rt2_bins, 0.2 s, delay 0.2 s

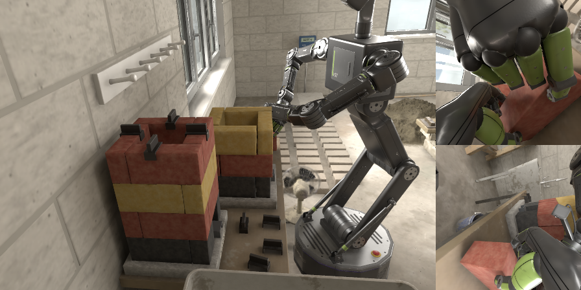R 336 -230 93, 59 -7 -80, 14 99 1, 32, tips 16 15 125, 16 78 126, 6 44 63, -10 43 56, -22 42 51. L 437 -242 88, 46 -6 -89, 14 99 0, 35, tips 15 -12 124, 15 -81 126, 6 -43 75, -9 -40 66, -21 -39 59. Base. Camera 888 1246 813, -16 -88 -44, -98 21 -7

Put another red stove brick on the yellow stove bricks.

0 128 128 130 128 128 128 211 128 128 128 128 128 128 128 128 128 128 128 128 128 128 128 128 128 131 128 128 128 212 129 122 126 129 135 126 128 128 127 128 128 127 129 127 126 128 128 128
